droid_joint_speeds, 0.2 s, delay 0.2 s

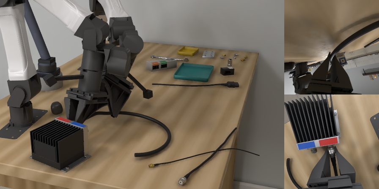R joints 1 -7 132 61 105 -68, 247 -380 51, -9 -26 -96, -94 33 0, 19. L joints 59 47 68 29 58 -68, 315 -233 30, -20 -70 -69, 72 -58 38, 9. Camera 636 -1279 510, -21 91 -36, 97 23 1

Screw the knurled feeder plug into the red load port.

[0.67, -1.05, 1.04, -1.04, 0.93, 0.47, 0.80, 0.00, 0.00, 0.00, 0.00, 0.00, 0.00, 0.93]
